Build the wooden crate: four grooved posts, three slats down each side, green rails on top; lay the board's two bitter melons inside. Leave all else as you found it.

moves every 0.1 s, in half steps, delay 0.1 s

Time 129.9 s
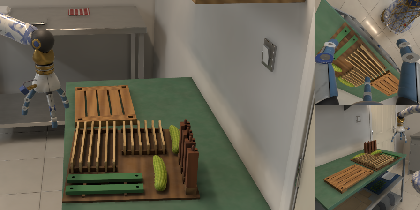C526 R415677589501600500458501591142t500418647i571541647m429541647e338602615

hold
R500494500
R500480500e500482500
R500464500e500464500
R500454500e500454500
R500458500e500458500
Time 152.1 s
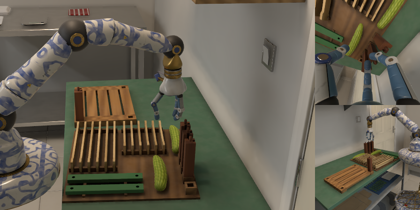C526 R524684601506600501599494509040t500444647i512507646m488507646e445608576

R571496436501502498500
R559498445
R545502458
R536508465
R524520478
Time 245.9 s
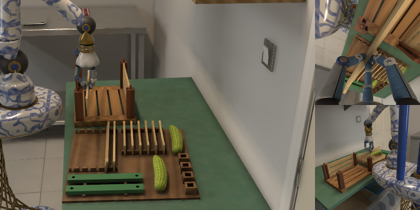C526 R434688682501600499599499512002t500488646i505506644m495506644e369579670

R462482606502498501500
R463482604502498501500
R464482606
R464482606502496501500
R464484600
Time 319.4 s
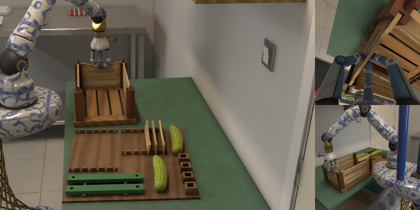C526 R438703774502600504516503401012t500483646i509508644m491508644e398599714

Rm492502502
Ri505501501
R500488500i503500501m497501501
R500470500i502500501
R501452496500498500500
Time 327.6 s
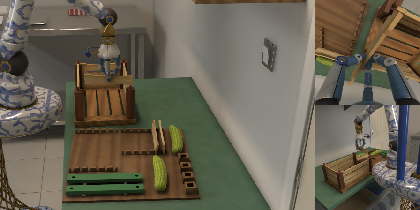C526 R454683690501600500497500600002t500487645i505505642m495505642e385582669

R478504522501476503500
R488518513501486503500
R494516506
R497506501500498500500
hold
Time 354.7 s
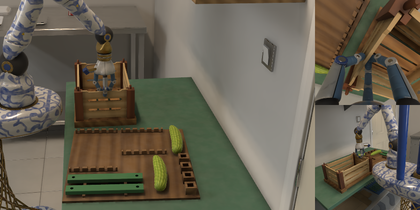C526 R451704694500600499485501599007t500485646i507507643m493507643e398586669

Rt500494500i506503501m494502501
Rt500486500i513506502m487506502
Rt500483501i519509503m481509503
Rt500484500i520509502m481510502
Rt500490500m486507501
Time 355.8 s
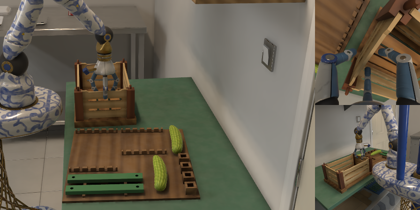C526 R451704694500600499485501599059t500462646i533519646m468519646e398586669

R501444492500502500500
R501442484500508500500
R504456468500516500500
R506474447499526502500
R506496435499532502500
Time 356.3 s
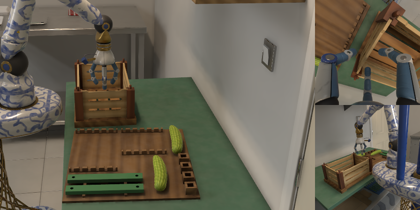C526 R451691690500600499491501600059t500462646i533519646m468519646e388583669

R507512427500536500500
R508522414498542499500
R509526404498548499500
R511528401498548499500
R509528400499550497500
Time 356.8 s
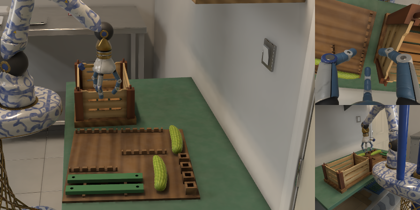C526 R453695667499600499531501595059t500462646i533519646m468519646e390583663

R509526400499550497500
R509526398498550499500e524514457
R511528399498550499500e527518456
R511528399498550499500
R511526401498550499500
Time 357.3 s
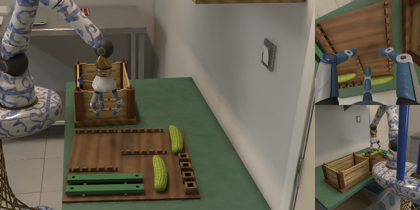C526 R456702639499600499571501571059t500462646i533519646m468519646e397588653

R509528398499550497500
R509528400499548497500
R511528401498550499500
R511528399498550499500
R511528399498550499500
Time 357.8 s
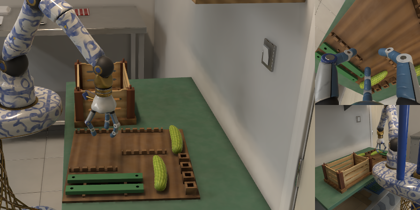C526 R458710612499600500595501531059t500462646i533519646m468519646e405596641

R511526401498548499500
R511526399499550497500
R511528399499550497500
R508528402498548499500
R510526409498546499500
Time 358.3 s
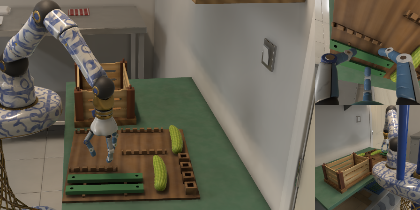C526 R460717585500600500599500486059t500462646i533519646m468519646e413609628

R509522419498540499500
R507516437499532497500
R506512456499522497500
R503506476498512499500
hold
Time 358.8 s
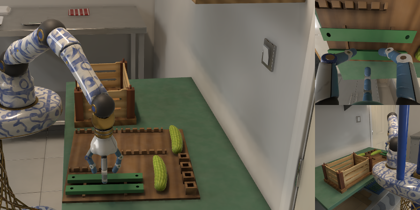C526 R462722568500600501590500457059t500462646i533519646m468519646e416620620

hold
hold
hold
hold
hold
R498518499
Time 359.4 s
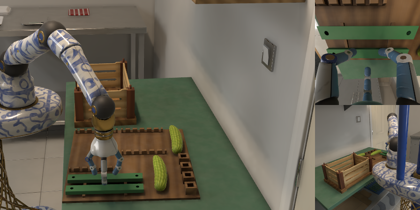C526 R462722567500600500590500457059t500462646i533519646m468519646e416619621

R498536499501500498500
R499542497
R501540498
R501532498
R501522498
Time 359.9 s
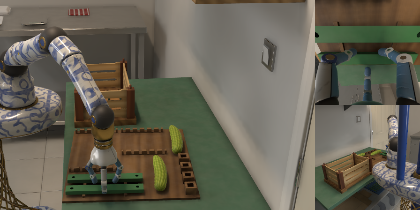C526 R462732567500600500590500457059t500462646i533519646m468519646e418625618

R499512497
hold
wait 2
Rt500506500i495497500m506496502
hold
Rm507496502
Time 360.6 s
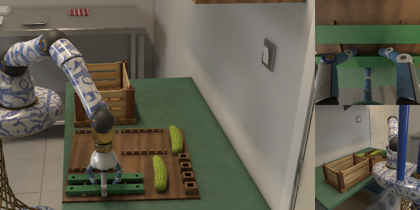C526 R462733566501600500590499457054t500465646i531518646m470518647e418626618

Rm509495500
Rm509494499
Rt500501501i498499501m510493499
Rt500502501i496500501m510493498
Ri494501501
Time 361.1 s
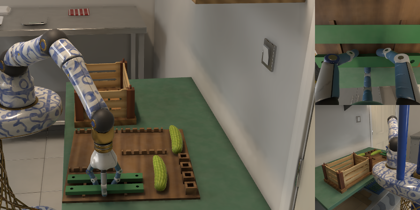C526 R462733566501600500590499457047t500467648i529515648m475514650e418625618

Rt500504499i493501499
Rt500505498i492502498
hold
hold
R500480500
R499460502
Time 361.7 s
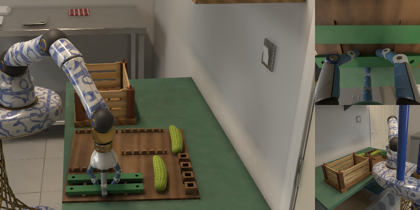C526 R462732566501600500590499457046t500469647i527516647m474515650e418625618

R499452510
R498454520
R497462537
R494472553
R492474571500498500500
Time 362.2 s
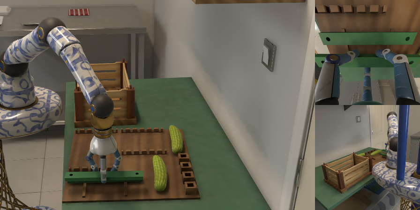C526 R461721574501600500590499457046t500469647i527516647m474515650e415614624

R489470587
R487468599
R486468603
R487466607501498503500
R487464607
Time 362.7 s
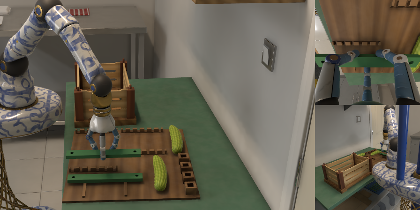C526 R458713600501600499591498458046t500469647i527516647m474515650e410599641

R488466605
R488468605
R488468605502498501500
R488466605
R488466605
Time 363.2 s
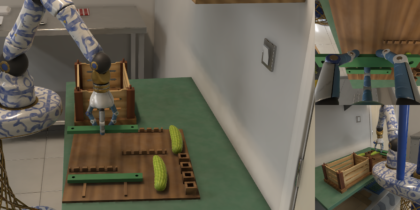C526 R455705628501600499591498459046t500469647i527516647m473515650e400589656

R488466605501498503500
R488466605
R487466607
R488468605
R488466603500498500500
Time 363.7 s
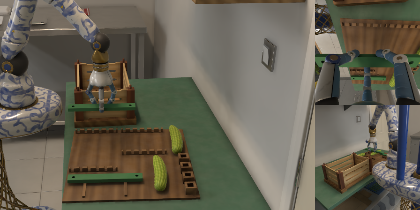C526 R451696657501600499591499460045t500469647i527516647m473515650e389583667

R488466605
R488468605
R488468605
R489466606502498501500
R489466608
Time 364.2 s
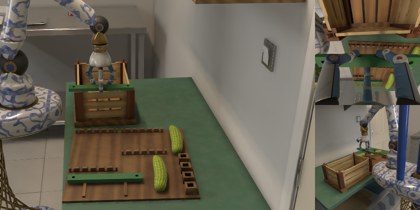C526 R448687685501600499592498461045t500469647i527516647m473515650e380581673

R487468607
R488468605501498503500
R488466605
R489468606
R489468606
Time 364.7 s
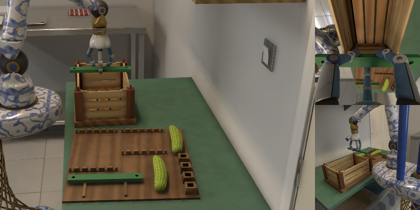C526 R444679714500600499592499462045t500469647i527516647m473515650e381581678

R488468605
R488468605502498501500
R488468605
R488470603
R486472603503498499500
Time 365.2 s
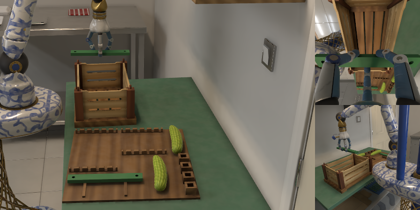C526 R441670742500600499593500463045t500469647i527516647m473515650e388584686

R488476605e539522544
R487488607e542528551
R488508603500498500500
R488540591
R490566572
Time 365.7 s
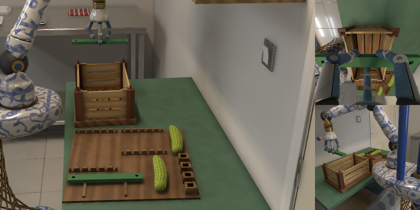C526 R438671769500600499593500464045t500469647i527516647m473515650e399593701

R494578546
R497578524
R499566508
R500548500
R501526498
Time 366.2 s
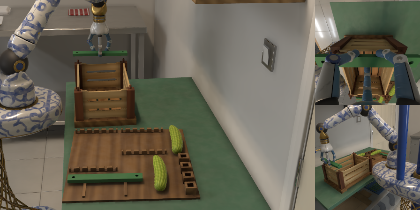C526 R437689776500600499593500464045t500469647i527516647m473515650e403599709

hold
hold
hold
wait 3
R500502500498500499500
R501504503496500499500
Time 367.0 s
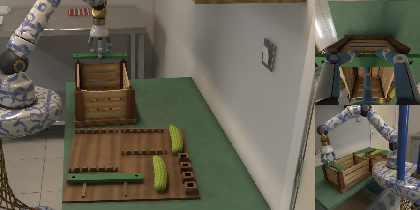C526 R437690776500600499593500464045t500469647i527516647m473515650e403599709

R501506504494498498500
R499508504494498498500
R501508503497500497500
R502508501
R500508500
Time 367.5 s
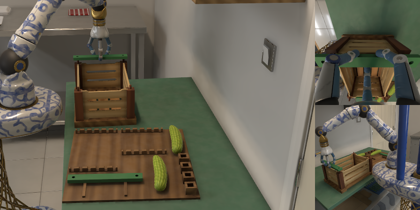C526 R438692777502600496594497465045t500469647i527516647m473515650e404601712

R498508499
R500510500
R500514500
R500516500
R500514500
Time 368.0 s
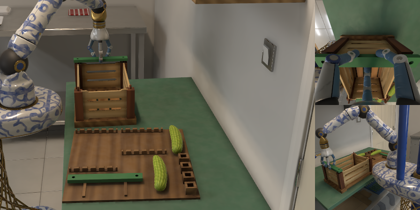C526 R437695777502600496594496465045t500469647i527516647m473515650e404602712

R501508498
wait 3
Rt500499500i501500500m508495498
R500500500m503498499
R499500502m499500500
R499498504i500502500m499501500
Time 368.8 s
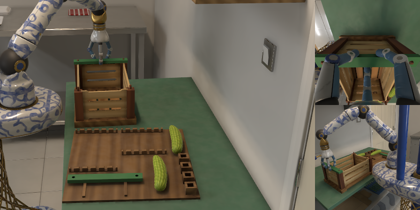C526 R438697777502600496594496465047t500468647i528515647m473514650e405602713

R499480502t500499500i501502500m499501500
R500456500t500497500i502502500m498501500
R499434496t500494500i505503500m496503498
R502426488t500493500i506503500m493505497
R505428466t500496500i503501500
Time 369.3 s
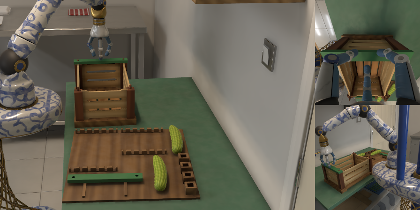C526 R437686777502600496594496465055t500464647i531518647m469517650e402598709

R507440446t500499500m497502498
R510466428499502502500t500501500m500500499
R511490418
R512508409m501499499
R512518403
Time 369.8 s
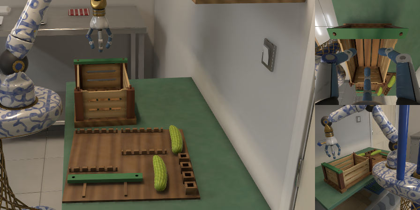C526 R440677760502600496593497464061t500462647i533519647m466520647e396589696

R512522397500502500500
R512522395
R514522391499502502500
R513522393
R513524393
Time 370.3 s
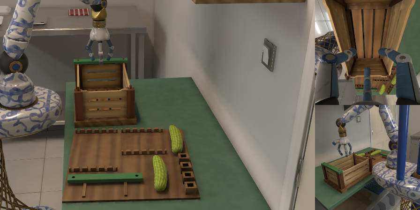C526 R443683731502600497593497463060t500462647i533519647m467519646e388584683

R513524393500502500500
R513522393
R513522393
R513524393499502502500
R513524393
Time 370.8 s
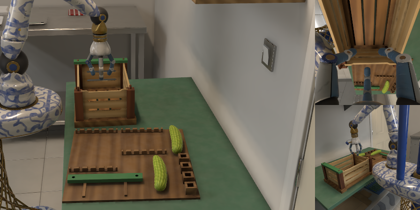C526 R446689702501600498593498462060t500462647i533519647m467519646e384582676

R515524394500502500500
R513524393
R513522393
R513524393498502499500
R515524394
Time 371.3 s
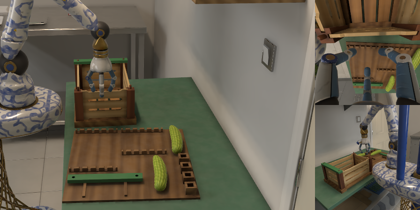C526 R450696673501600498592499461060t500462647i533519647m467519646e387582670

R515524394500502500500
R513524393
R513524393500502500500e532516458
R514524391
R514524391
